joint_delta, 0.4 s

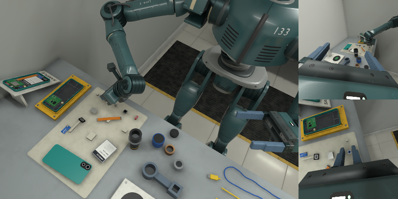R joints 59 56 -80 109 -133 113 143, 402 -380 41, -3 -62 -78, -100 5 0, 22. L joints 9 12 8 137 -104 74 -50, 402 103 277, 49 -87 -7, -83 -44 -36, 110. Torso joints 379. Base. Camera 808 -13 773, -54 -24 -81, -53 84 11

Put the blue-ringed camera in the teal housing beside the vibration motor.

R488496490492483482496500 L500500500500500500500500 B500500500
